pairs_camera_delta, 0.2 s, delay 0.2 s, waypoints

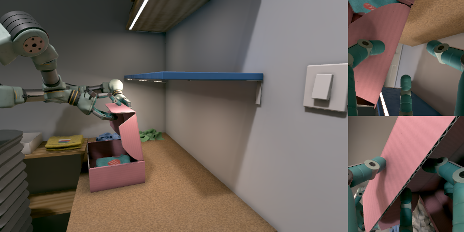R -252 -16 926, 85 33 42, -37 93 1, 54, tips 0 -38 147, 29 17 147, -29 17 147. L -242 9 1096, 39 73 -56, 40 41 82, 65, tips 0 40 146, 35 -21 146, -35 -21 147. Base. Camera 385, 1 -99 -17

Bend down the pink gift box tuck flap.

R: position x=-6 y=+14 z=+1 rotation rx=-1.9 ry=-1.2 rz=+4.0 grip=-13 thumb thumb_x=+0 thumb_y=+10 thumb_z=-2 index index_x=+0 index_y=+0 index_z=+0 middle middle_x=-1 middle_y=+0 middle_z=+0 | L: position x=+0 y=+1 z=+1 grip=+1 thumb thumb_x=+0 thumb_y=-1 thumb_z=+0 index index_x=+0 index_y=+0 index_z=+0 middle middle_x=+0 middle_y=-1 middle_z=+0 | base forward=+1 left=+0 turn_left=+0.0
